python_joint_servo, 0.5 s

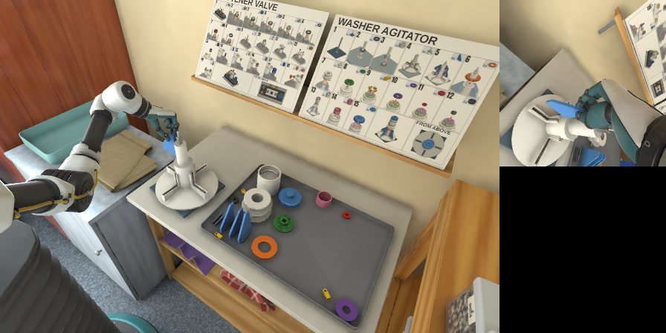R joints 40 -9 65 -41 -80 28, 611 -247 221, -13 -26 -96, 86 -51 2, 2, tips 15 38 124, 24 55 125, 6 55 125, -10 43 56, -22 42 50. Torso joints 426. Base. Camera -150 -572 820, 73 4 -68, 8 -100 3
arm.servo_j([0.703, -0.163, 1.132, -0.712, -1.404, 0.486])
arm.gripper.move(0.002)
arm.move_thumb(0.015, 0.038, 0.124)
arm.move_index(0.024, 0.055, 0.125)
arm.move_middle(0.006, 0.055, 0.125)
arm.move_ring(-0.010, 0.043, 0.056)
arm.move_little(-0.022, 0.042, 0.050)
torso.move(0.426)
base.move(0.000, 0.000, 0.000)

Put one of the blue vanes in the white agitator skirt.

arm.servo_j([0.687, -0.169, 1.109, -0.734, -1.399, 0.533])
arm.gripper.move(0.000)
arm.move_thumb(0.016, 0.055, 0.118)
arm.move_index(0.022, 0.046, 0.121)
arm.move_middle(0.006, 0.046, 0.121)
arm.move_little(-0.021, 0.041, 0.051)
